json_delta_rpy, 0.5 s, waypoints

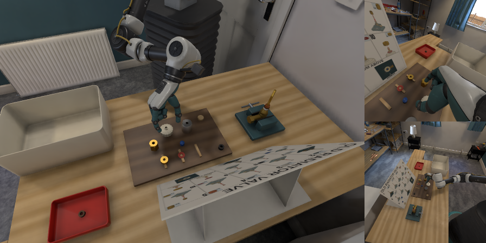R 419 -575 101, 34 -12 -93, -26 -96 3, 36, tips 15 12 125, 15 82 126, 6 43 74, -10 40 66, -22 39 60. Base. Camera 696 -821 584, -41 46 -79, 76 66 -1

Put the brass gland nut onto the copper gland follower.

{"arm": {"position": {"x": -37.1, "y": -50.5, "z": -39.0}, "rotation": {"roll": -0.2, "pitch": 0.9, "yaw": -11.9}, "grip": 0.38, "thumb": {"thumb_x": 0.1, "thumb_y": -0.9, "thumb_z": 0.0}, "index": {"index_x": 0.0, "index_y": 0.2, "index_z": 0.0}, "middle": {"middle_x": 0.0, "middle_y": 0.0, "middle_z": -0.1}, "ring": {"ring_x": 0.0, "ring_y": 0.0, "ring_z": 0.2}, "little": {"little_x": 0.2, "little_y": 0.0, "little_z": 0.0}}, "base": {"forward": 0.1, "left": 0.2, "turn_left": 0.0}}
